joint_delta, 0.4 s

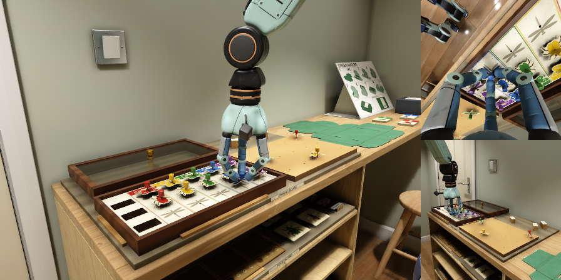R joints -22 12 123 -9 34 15, 356 145 62, 6 -1 -100, 97 25 5, 17, tips 0 -17 146, 14 8 147, -14 8 147. Torso joints 247. Base. Camera -35 561 291, 74 -62 -27, -65 -76 -3

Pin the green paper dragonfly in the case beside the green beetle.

R514474488510537506510t500495501i504502500m496503500
